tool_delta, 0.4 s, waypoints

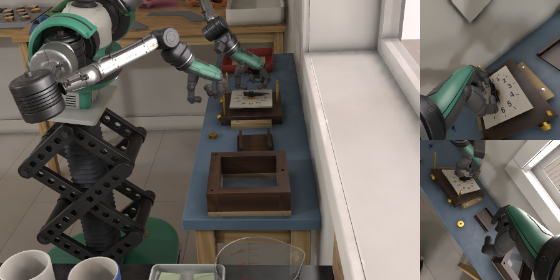R -42 559 1272, 0 100 0, 94 0 35, 20, tips 16 23 106, 17 71 108, 6 44 74, -10 40 66, -21 39 60. L 90 628 1498, 0 100 1, -99 0 10, 17, tips 17 -24 107, 17 -69 108, 6 -43 74, -10 -40 66, -21 -39 59. Base. Camera 1552, -3 47 88, 100 7 0

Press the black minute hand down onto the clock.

R501500500500500500501t500500500i500501500m500500499r499500501l501500500 L499503512500500500501t500501500i500500500m500500500l499500499 B500500500
